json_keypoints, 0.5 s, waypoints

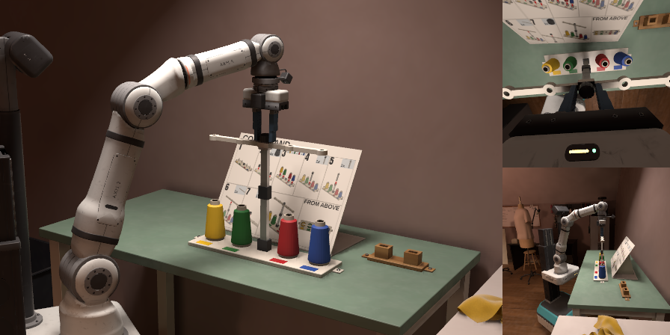R 537 67 319, -1 -1 -100, 52 -86 0, 35. Base. Camera -238 -1540 655, 41 89 -23, 91 -42 1
{"arm": {"points": [537.7, 68.0, 439.3, 522.8, 90.6, 319.3, 551.0, 43.8, 319.4]}, "base": [0.0, 0.0, 0.000]}

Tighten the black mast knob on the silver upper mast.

{"arm": {"points": [538.3, 68.2, 438.9, 510.2, 65.5, 319.1, 564.7, 68.8, 318.7]}, "base": [0.1, 0.0, 0.000]}
